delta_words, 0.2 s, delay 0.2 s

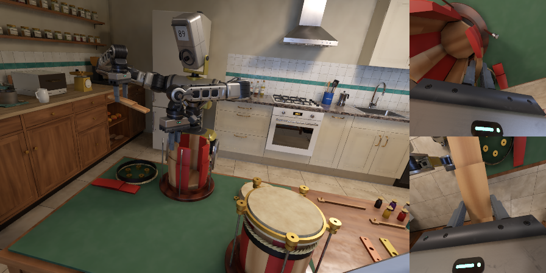R -381 235 1030, 0 100 0, -23 0 -97, 54. L -92 354 784, 0 100 0, -75 0 -67, 12. Base. Camera 572, 3 36 93, 100 -8 0

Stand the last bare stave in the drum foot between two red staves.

R right 0 tipaway 0 close 10 L right 1 down 11 near 1 tipaway 0 close 12 B500500500
